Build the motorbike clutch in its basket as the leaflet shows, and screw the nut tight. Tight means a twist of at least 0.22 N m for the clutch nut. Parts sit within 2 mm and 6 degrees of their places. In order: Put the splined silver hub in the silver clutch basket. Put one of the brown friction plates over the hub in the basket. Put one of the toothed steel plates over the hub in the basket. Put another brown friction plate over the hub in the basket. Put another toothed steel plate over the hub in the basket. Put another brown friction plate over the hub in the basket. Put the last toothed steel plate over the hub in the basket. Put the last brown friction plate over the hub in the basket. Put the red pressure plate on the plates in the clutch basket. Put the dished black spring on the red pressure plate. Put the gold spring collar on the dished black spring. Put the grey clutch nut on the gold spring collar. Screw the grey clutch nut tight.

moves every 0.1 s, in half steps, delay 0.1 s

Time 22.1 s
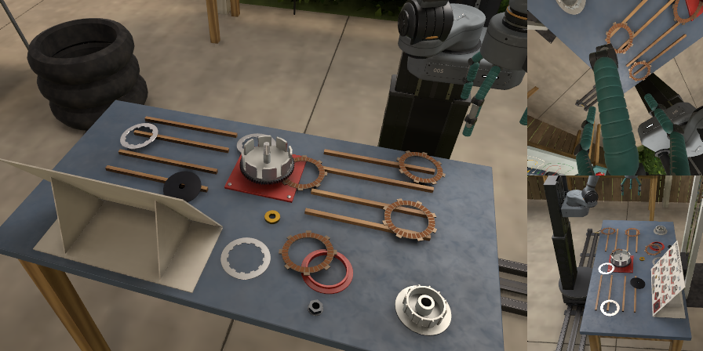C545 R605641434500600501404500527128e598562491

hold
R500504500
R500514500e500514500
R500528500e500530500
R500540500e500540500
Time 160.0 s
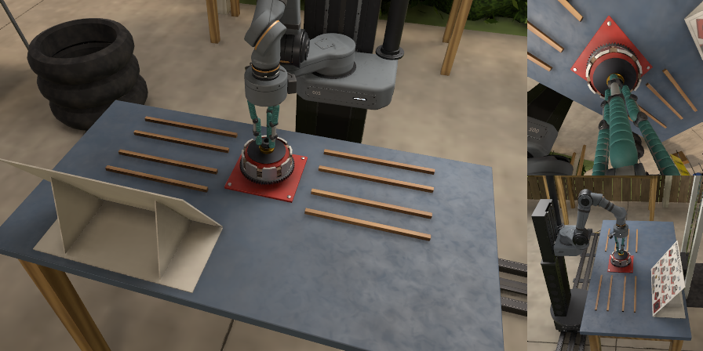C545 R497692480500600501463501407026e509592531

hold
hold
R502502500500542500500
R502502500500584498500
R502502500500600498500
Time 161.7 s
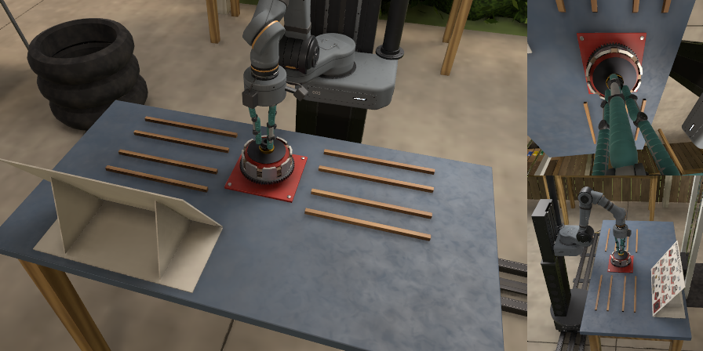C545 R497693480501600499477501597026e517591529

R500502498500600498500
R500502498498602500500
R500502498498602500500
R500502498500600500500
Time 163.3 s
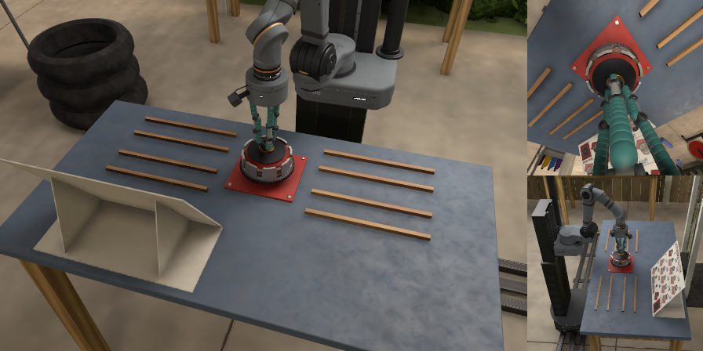C545 R497693480499600500596501472029e526591524

hold
R498500500500474500500
R500500500500430500500
R500500500500400500500
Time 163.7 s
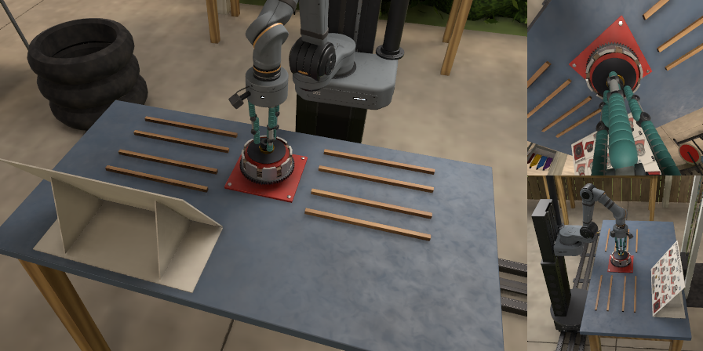C545 R497693480499600500599501487036e526591524

R500500500500390500500
R500500500500390500500
R500500500500390500500
R500500500500392500500
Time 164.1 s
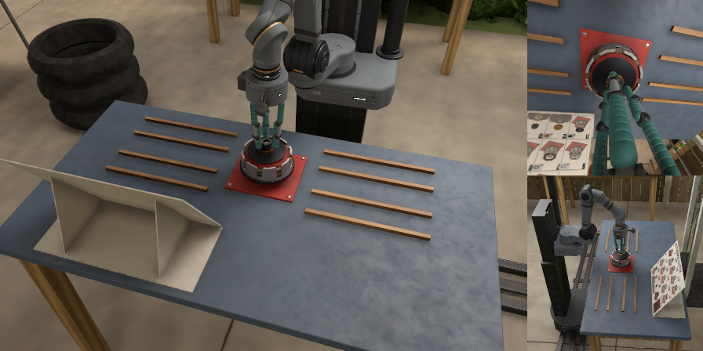C545 R497693480499600499577501564036e522591527

R500500500500390500500
R500500500500390500500
R500500500500390500500
R500500500500392500500
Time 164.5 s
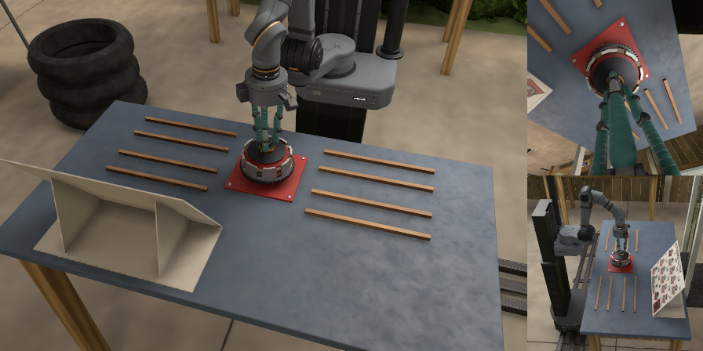C545 R497693480500600499503501600036e518591528

R500500500502392500500
R500500500502390500500
R500500498500390500500
R500502500500390498500
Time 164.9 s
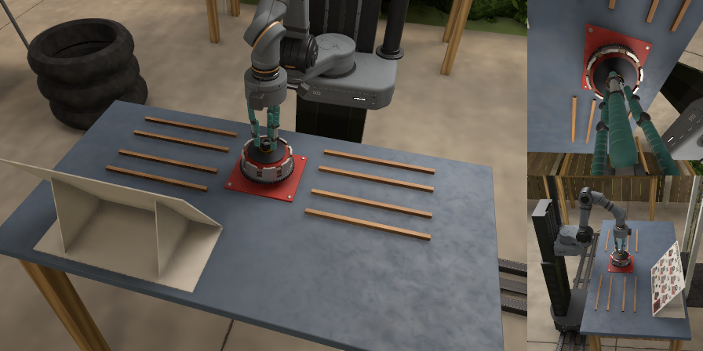C545 R497693480500600500428500570036e515591529

R500500500500390498500
R500500500500390500500
R500500500500392500500
R500500500500392500500
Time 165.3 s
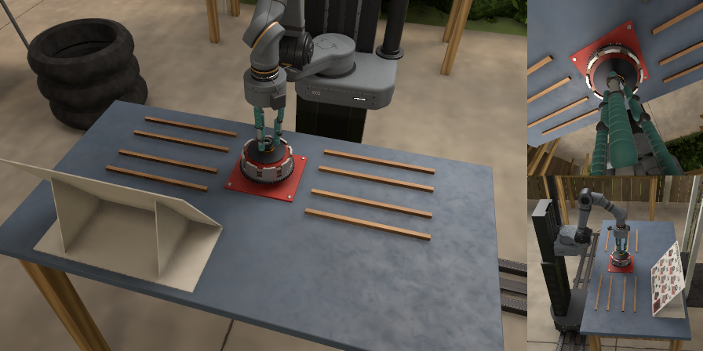C545 R497693480501600500400501493036e512592530

R500500500500390500500
R500500500500390502500
R500500500500390502500
R500500500500390500500
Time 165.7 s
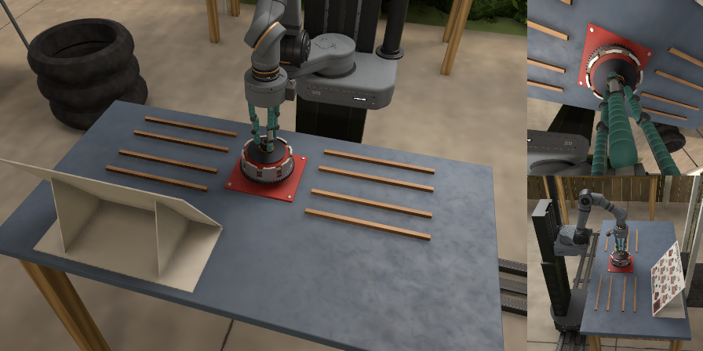C545 R497693480500600501438501421036e510592530

R500500500500390500500
R500500500500404500500
R500500500500426500500
R500500500500452500500
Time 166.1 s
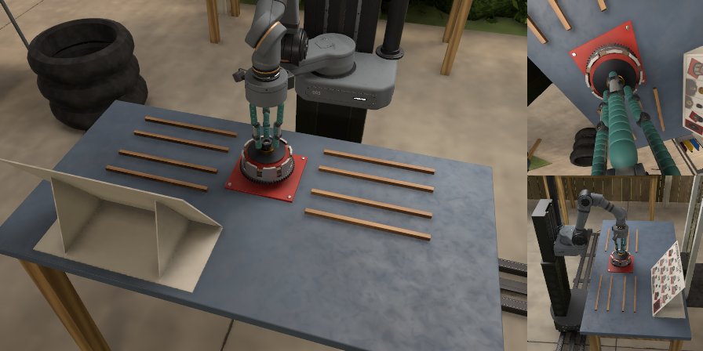C545 R497693480500600501510501400036e509592531

hold
R500500500500496500500
hold
R500500500500500500479
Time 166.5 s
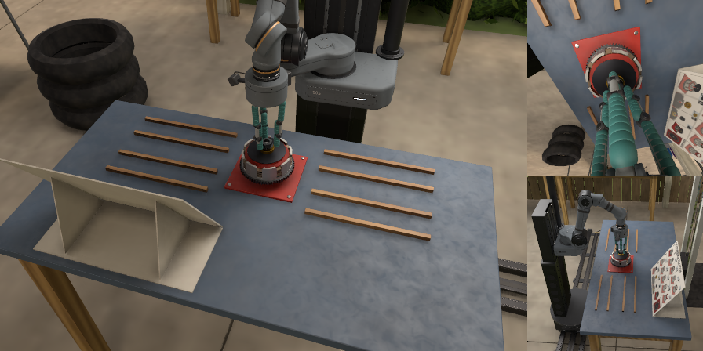C545 R497693480500600501525501403036e509592531

hold
hold
hold
R500500500500502500500
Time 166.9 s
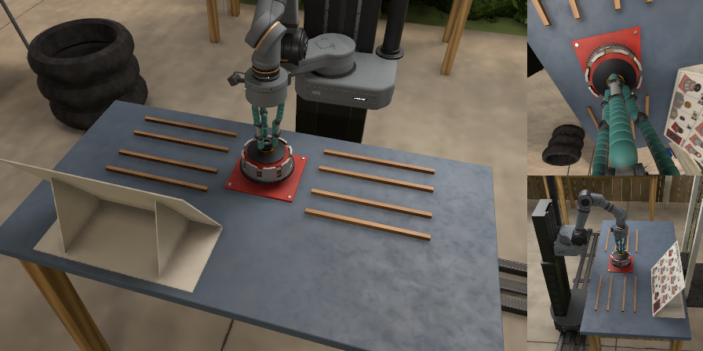C545 R497693480500600501525501403027e509592531

hold
R500500500500524500500
R500500500500566500500
R502500500500594500500
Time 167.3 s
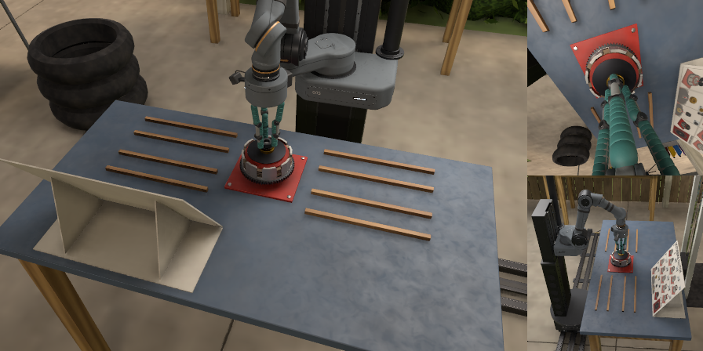C545 R497693480500600501510501400026e509592531

R502500500500602500500
R502500500500604498500e498500498
R502500500500604498500
R502500500500602498500
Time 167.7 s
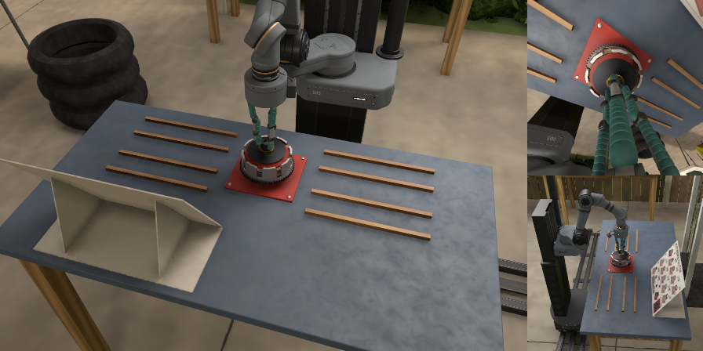C545 R497693480500600501438501422026e509592530

R502500500500604498500
R502500500500604498500
R502500500498604498500
R502500500498606500500
